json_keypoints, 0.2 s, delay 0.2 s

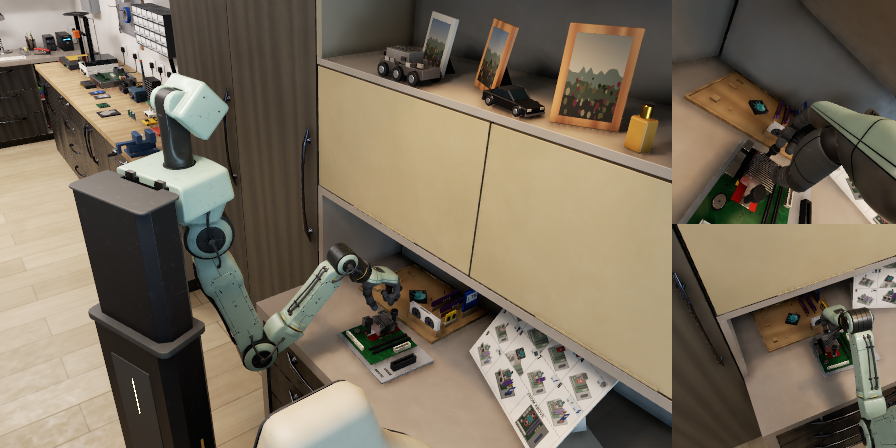R 527 -238 136, 11 -7 -99, 90 -42 13, 32, tips 19 31 149, 31 82 150, 8 81 150, -13 49 80. Base. Camera -702 -895 1148, 73 49 -47, 56 -83 1
{"arm": {"points": [513.0, -230.6, 254.5, 503.4, -227.6, 132.1, 549.9, -249.2, 138.9], "thumb": [18.9, 30.7, 148.9], "index": [31.0, 81.5, 150.0], "middle": [7.9, 81.5, 149.7], "ring": [-13.4, 48.6, 79.6]}, "base": [0.0, 0.0, 0.000]}

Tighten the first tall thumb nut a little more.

{"arm": {"points": [491.3, -222.4, 245.1, 474.4, -223.4, 123.5, 525.4, -230.1, 127.4], "thumb": [19.0, 30.3, 148.9], "middle": [7.9, 82.1, 149.6], "ring": [-13.4, 48.6, 79.7]}}
